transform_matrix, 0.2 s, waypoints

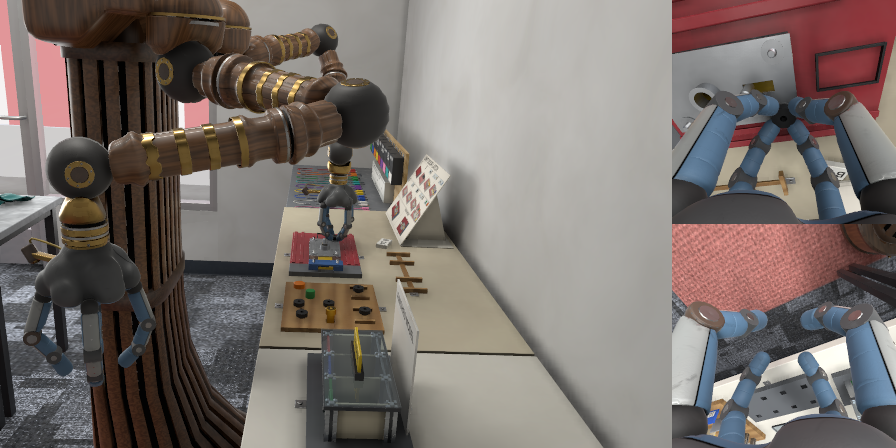R 48 -720 199, 0 0 -100, 94 34 0, 60, tips 0 -40 179, 40 0 179, 0 40 179, -40 0 179. L 439 358 57, 0 0 -100, -59 81 0, 22, tips 0 21 179, 22 0 178, 0 -21 178, -20 0 178. Base. Camera 349 -1459 644, 5 96 -29, 100 -3 5
right matrix: -0.344 0.939 0.001 0.048 0.939 0.344 0.000 -0.720 0.000 0.001 -1.000 0.199; gripper: 0.060; thumb: 0.000 -0.040 0.179; index: 0.040 0.000 0.179; middle: 0.000 0.040 0.179; ring: -0.040 0.000 0.179
left matrix: -0.809 -0.588 0.002 0.439 -0.588 0.809 0.004 0.358 -0.004 0.003 -1.000 0.057; gripper: 0.022; thumb: 0.000 0.021 0.179; index: 0.022 0.000 0.178; middle: 0.000 -0.021 0.178; ring: -0.020 0.000 0.178
base: 0.000 0.000 0.000

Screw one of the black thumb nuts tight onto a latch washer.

right matrix: -0.343 0.939 0.002 0.048 0.939 0.343 0.001 -0.720 0.001 0.002 -1.000 0.199; thumb: 0.000 -0.039 0.179
left matrix: -0.798 -0.602 0.000 0.439 -0.602 0.798 0.005 0.357 -0.003 0.004 -1.000 0.060; gripper: 0.009; thumb: 0.000 0.021 0.180; index: 0.021 0.000 0.178; middle: 0.000 -0.020 0.178; ring: -0.019 0.000 0.178
